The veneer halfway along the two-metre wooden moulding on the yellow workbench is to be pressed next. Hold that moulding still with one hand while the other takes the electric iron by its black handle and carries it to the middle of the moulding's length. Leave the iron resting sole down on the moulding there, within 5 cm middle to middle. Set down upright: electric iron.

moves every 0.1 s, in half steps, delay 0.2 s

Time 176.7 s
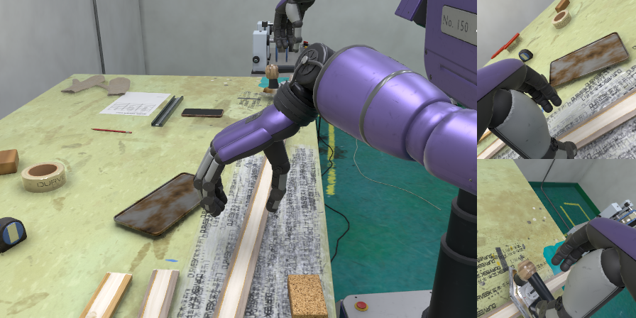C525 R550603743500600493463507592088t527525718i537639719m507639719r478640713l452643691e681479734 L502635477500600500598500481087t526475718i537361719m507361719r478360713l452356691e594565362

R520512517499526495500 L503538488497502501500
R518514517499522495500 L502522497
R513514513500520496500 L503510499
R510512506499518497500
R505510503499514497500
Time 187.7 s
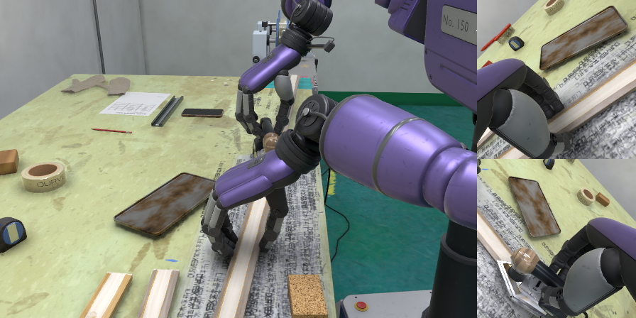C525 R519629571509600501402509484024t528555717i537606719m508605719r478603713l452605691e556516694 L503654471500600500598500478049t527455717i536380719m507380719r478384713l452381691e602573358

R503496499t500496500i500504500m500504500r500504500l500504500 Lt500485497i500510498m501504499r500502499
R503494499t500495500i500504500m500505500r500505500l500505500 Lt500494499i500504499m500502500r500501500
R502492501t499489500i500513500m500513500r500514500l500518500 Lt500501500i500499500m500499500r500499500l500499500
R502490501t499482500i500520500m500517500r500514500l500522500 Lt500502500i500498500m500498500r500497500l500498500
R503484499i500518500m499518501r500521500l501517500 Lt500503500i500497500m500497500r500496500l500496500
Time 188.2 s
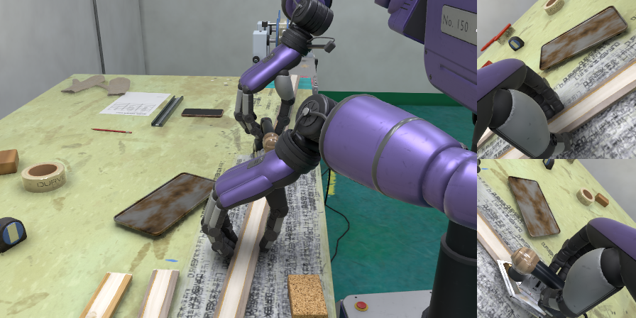C525 R519629571508600501402508484035t528549717i537611719m508610718r479608712l452610691e556515693 L503654471500600500598500479050t527456717i536380719m507380719r478384713l452381691e602573358

R501476498t499492501m499512501l500512499 L503496499t500504500i500496500m500496500r500495500l500495500
R500466500 L503490499t500512500i500489500m500489500r500485500l500484500
R498454499m500502500r500503500e503492502 L502480501t500515500i500487500m500486500r500484500l500483500
R498442499l500501500e505490503 L502470501t500511500r500486500l500486500
R501432498e509482501 L502460501
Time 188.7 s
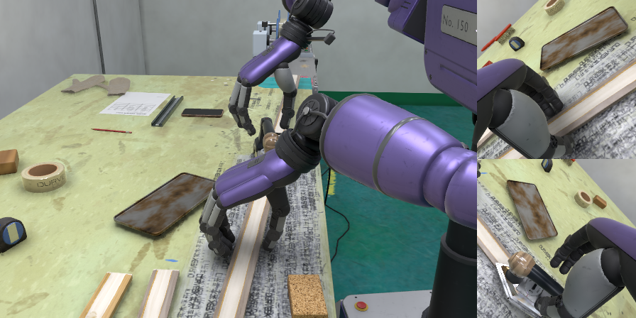C525 R519623571508600501402508484072t527533718i537631720m507631719r478631712l452635691e558512694 L503653471500600500598500478069t526465717i536370719m507371719r478372713l452368691e602573358

R505426496e512476500 L503454499
R510424494e511474497 L507444500
R515430495e509476496 L513436498
R518444497e505486496 L520434498
R518458497e500494496 L528440496
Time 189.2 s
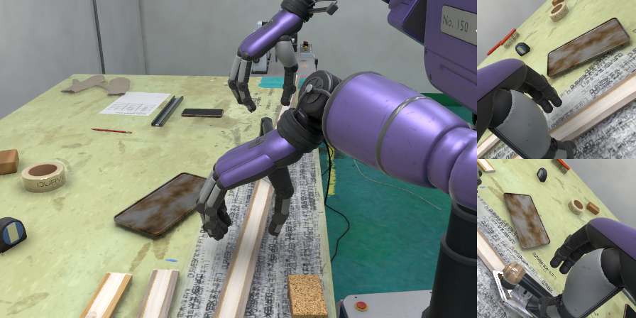C525 R519604571508600501402508484072t526533718i537631720m507631719r478632712l452636691e563503696 L504642471499600500598501479084t526473717i536363719m507363719r478362713l452359691e602568357

R515472495 L525456496
R509482496 L520474498
R505492499 L510488499
hold
hold
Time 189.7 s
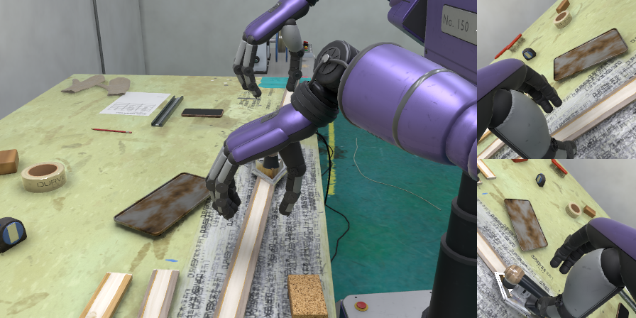C525 R522595570508600501402508484072t526533718i537631720m507631719r478632712l452635691e566498695 L509630470499600500598501479084t526473717i536363719m507363719r478362713l452359691e605563355

hold
hold
hold
hold
hold
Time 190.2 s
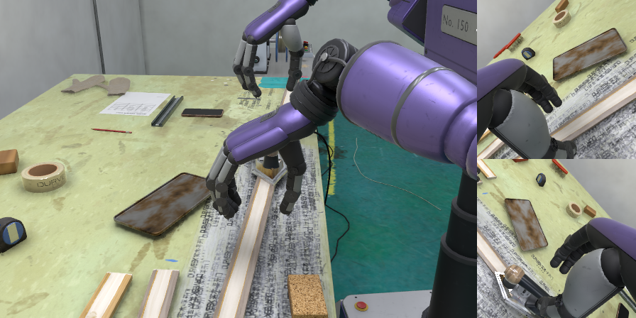C525 R522595570508600501402508484072t526533718i537631720m507631719r478632712l452635691e566498695 L509630470500600500598500478084t526473717i536363719m507363719r478362713l452359691e605562355

hold
hold
hold
hold
hold
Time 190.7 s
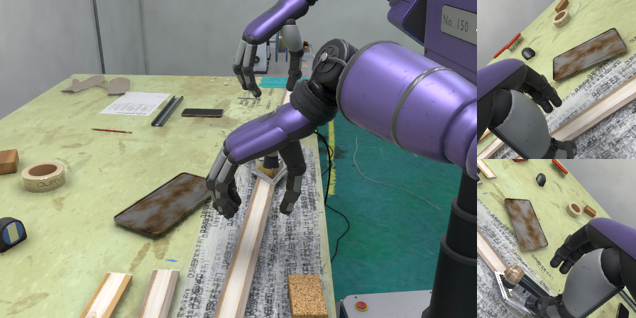C525 R522595570508600501402508484072t526533718i537631720m507631719r478632712l452635691e566498695 L509630470500600500598500478084t526473717i536363719m507363719r478362713l452359691e605562355

hold
hold
hold
hold
hold
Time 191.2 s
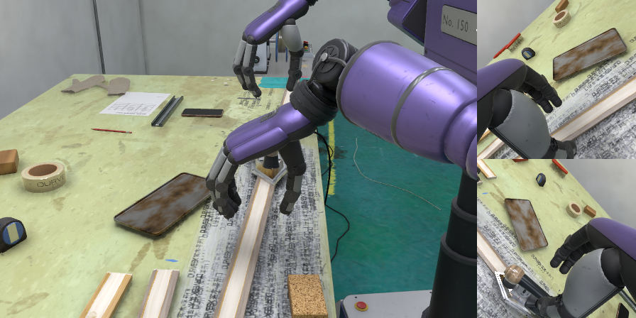C525 R522595570508600501402508484072t526533718i537631720m507631719r478632712l452635691e566498695 L509630470500600500598500478084t526473717i536363719m507363719r478362713l452359691e605562355

hold
hold
hold
hold
hold
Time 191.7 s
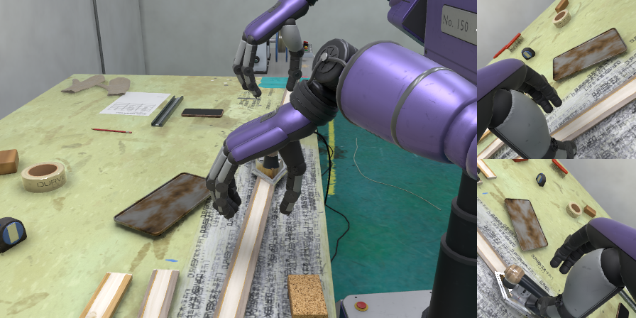C525 R522595570508600501402508484072t526533718i537631720m507631719r478632712l452635691e566498695 L509630470500600500598500478084t526473717i536363719m507363719r478362713l452359691e605562355

done
